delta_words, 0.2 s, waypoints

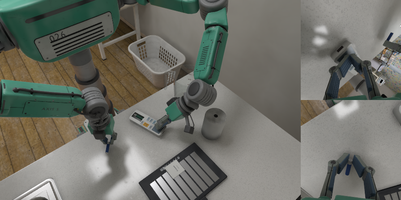R -188 694 391, 0 100 0, 100 0 -5, 11. L -3 694 449, -65 75 -7, -60 -57 -55, 0. Base. Camera 729, -4 77 64, 100 5 0

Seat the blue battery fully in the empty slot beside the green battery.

R right 17 up 24 away 14 tipaway 4 cw 18 tipright 1 close 2 L down 1 tipaway 0 B500500500
